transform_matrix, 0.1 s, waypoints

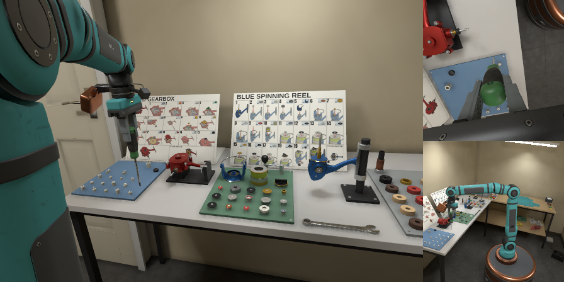R 615 268 202, 0 1 -100, -100 -4 0, 31. Base. Camera -18 -216 430, 89 31 -33, 31 -95 -7
matrix: 0.039 -0.999 0.003 0.615 -0.999 -0.039 0.009 0.268 -0.008 -0.003 -1.000 0.202; gripper: 0.031
base: 0.000 0.000 0.000

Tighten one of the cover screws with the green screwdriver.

matrix: 0.034 -0.999 -0.001 0.677 -0.999 -0.034 -0.002 0.244 0.002 0.001 -1.000 0.260; gripper: 0.000
